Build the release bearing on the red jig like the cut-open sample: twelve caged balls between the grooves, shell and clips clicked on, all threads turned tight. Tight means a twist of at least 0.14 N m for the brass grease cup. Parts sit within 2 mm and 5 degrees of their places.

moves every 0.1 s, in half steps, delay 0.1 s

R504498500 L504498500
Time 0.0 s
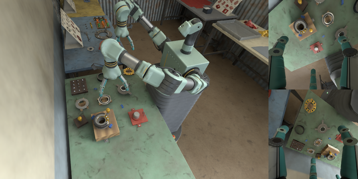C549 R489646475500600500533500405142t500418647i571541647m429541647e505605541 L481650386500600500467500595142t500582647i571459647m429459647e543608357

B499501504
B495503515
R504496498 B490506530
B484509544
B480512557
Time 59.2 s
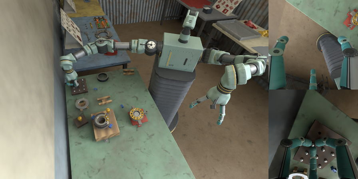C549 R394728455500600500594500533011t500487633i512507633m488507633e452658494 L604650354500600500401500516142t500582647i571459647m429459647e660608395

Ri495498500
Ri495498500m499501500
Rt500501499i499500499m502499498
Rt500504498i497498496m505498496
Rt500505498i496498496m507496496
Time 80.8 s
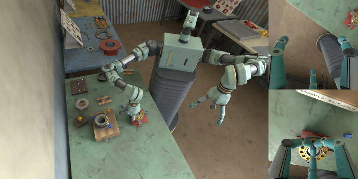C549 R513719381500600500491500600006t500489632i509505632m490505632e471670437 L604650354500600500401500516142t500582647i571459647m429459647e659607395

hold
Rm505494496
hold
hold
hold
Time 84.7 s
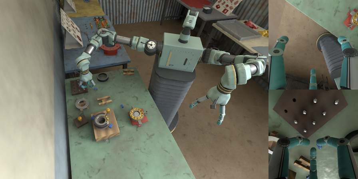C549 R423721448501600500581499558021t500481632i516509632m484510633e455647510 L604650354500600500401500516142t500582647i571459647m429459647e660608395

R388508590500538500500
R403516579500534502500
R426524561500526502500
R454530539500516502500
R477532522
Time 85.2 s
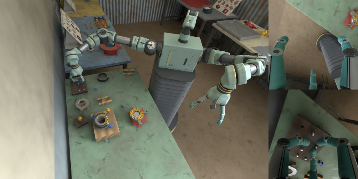C549 R403724463501600500593499537021t500481632i516509632m484510633e454648509 L604650354500600500401500516142t500582647i571459647m429459647e660608395

R493524511500504502500
hold
R502504502
hold
hold
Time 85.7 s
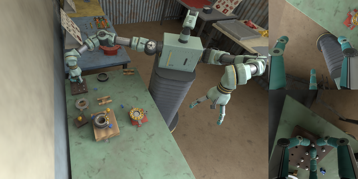C549 R400728466500600500594500533021t500481632i516509632m484510633e454650507 L604650354500600500401500516142t500582647i571459647m429459647e660608395

hold
hold
hold
R504496500
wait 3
Rt500504500i496498500m504498500
Rt500505500m504497500
Ri496498500m504497500
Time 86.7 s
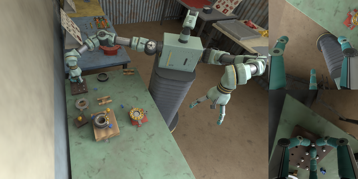C549 R400729466500600500594500533018t500483632i515508633m485509633e454650507 L604650354500600500401500516142t500582647i571459647m429459647e660608395

Rt500504500i496498500m504497500
Rt500504500i496498500m505497500
Rt500504500i496498500m505497500
Rt500500499i499500499m501499499
Rt500502498i497498497m503498496
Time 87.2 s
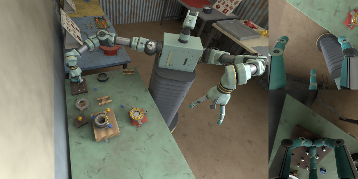C549 R400728466500600500594500533007t500488633i510506633m490505634e454650507 L604650354500600500401500516142t500582647i571459647m429459647e660608395

Rt500504497i494497495m506497494
Rt500505497i493496495m507496495
R502494502
R504478500
R510460495
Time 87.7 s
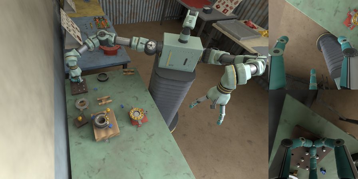C549 R400728466500600500594500533006t500488632i510505632m491505632e454650507 L604650354500600500401500516142t500582647i571459647m429459647e660608395

R531452482500502500500
R556456462
R584466440500504500500e503494516
R605474423500506500500e503496508
R619480414500508500500e500504500
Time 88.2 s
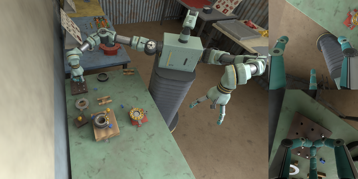C549 R408722459500600500595500532006t500488632i510505632m491505632e455647510 L604650354500600500401500516142t500582647i571459647m429459647e660608395

R624484410500508500500
R626486409500508500500
R626486407500508500500
R626486407498508500500
R626488407498508498500
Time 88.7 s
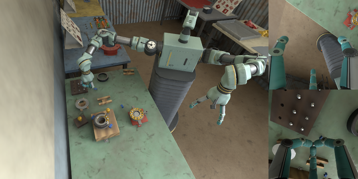C549 R431719442500600501596500527006t500488632i510505632m491505632e454648508 L604650354500600500401500516142t500582647i571459647m429459647e659608395

R626488407498508498500
R626486407500508498500
R628486407500508500500
R628486407500508500500
R628486407e504550383
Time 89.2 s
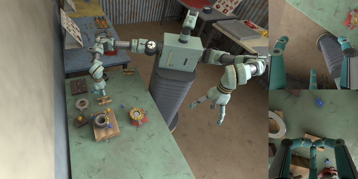C549 R455717424500600500598500522006t500488632i510505632m491505632e452655496 L604650354500600500401500516142t500582647i571459647m429459647e659608395

R626486407500506500500
R626486407500508500500
R626486407500508500500
R628486407500508500500
R628486407500508500500
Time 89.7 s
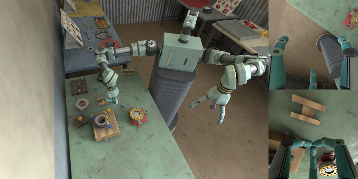C549 R479715406500600500599500517006t500488632i510505632m491505632e455664474 L604650354500600500401500516142t500582647i571459647m429459647e660608395

R628486407
R626488407498508500500
R626490407
R622492410498508500500e574498373
R607504423
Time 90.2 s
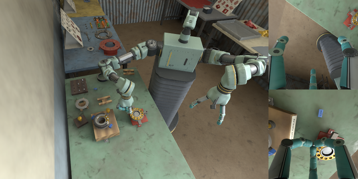C549 R503714387500600500599500512006t500488632i510505632m491505632e464669448 L604650354500600500401500516142t500582647i571459647m429459647e660607395

R584516440500506500500i495496496m505497496
R556528464
R529530482
R512524495
R504512500
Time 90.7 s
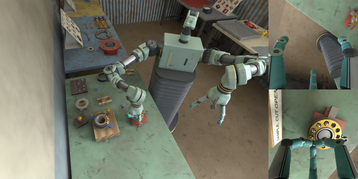C549 R516718378500600501600500509006t500488632i510505632m491505632e474670433 L604650354500600500401500516142t500582647i571459647m429459647e659607395

R502504502498500500500
hold
hold
R502496502
hold
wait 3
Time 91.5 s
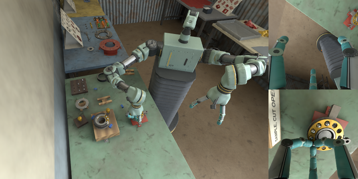C549 R516719377500600500600500509006t500488632i510505632m491505632e475672433 L604650354500600500401500516142t500582647i571459647m429459647e660608395

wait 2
R502496502t500502498i497498498m503498498
R502494502t500499500i499500500m501500500
Rt500498500i501501500m499501500
R500490504t500497500i503501500m498501500
R498482506t500497500i504502500m497502500
R489472511t500496500i505503500m494503500
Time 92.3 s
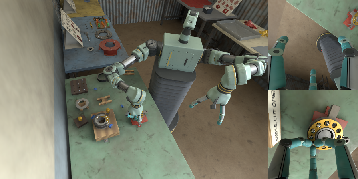C549 R516718378500600500600500509011t500486632i512506632m489506632e475671433 L604650354500600500401500516142t500582647i571459647m429459647e659608395

R466470528500498500500t500496500m495503500
R437474548500496500500
R406484568500494500500i501501500
R387492584500492500500
R378500590500492500500
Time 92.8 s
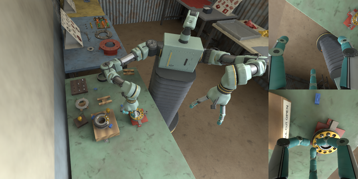C549 R506714384500600500599500511021t500481632i516509632m484509632e469668440 L604650354500600500401500516142t500582647i571459647m429459647e660608395

R374504593500492500500
R374506595502492500500
R374506595502492500500
R374506595500492500500
R374506595500492500500
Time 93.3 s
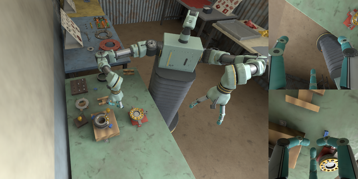C549 R482716402501600500599499517021t500481632i516509632m484509632e457665465 L604650354500600500401500516142t500582647i571459647m429459647e660608395

R374508595500492502500
R374508595500492502500
R372508593500492502500
R372506593500492502500
R372506595500492500500
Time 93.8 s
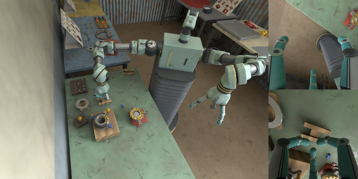C549 R457718419500600500598500522021t500481632i516509632m484509632e452659488 L604650354500600500401500516142t500582647i571459647m429459647e660608395

R372506595500492500500
R372506595500492500500
R374508595500492502500
R374506595500492502500
R374508595500492502500
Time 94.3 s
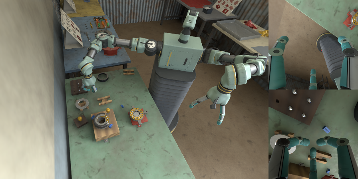C549 R432720437501600500596499527021t500481632i516509632m484509632e453652503 L604650354500600500401500516142t500582647i571459647m429459647e660608395

R374508595500492502500
R376510592500492502500
R391516581500492502500
R412522566
R445530544
